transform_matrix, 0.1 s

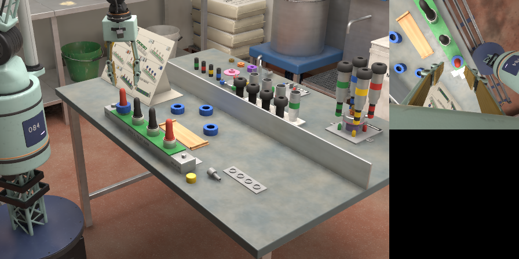R 476 164 197, 1 0 -100, -92 -38 -1, 71. Base. Camera 1460 -1376 939, -36 80 -47, 91 41 0
matrix: 0.384 -0.923 0.014 0.476 -0.923 -0.384 0.002 0.164 0.003 -0.014 -1.000 0.197; gripper: 0.071
base: 0.000 0.000 0.000

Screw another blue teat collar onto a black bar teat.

matrix: 0.628 -0.778 0.004 0.496 -0.778 -0.628 0.001 0.189 0.001 -0.003 -1.000 0.212
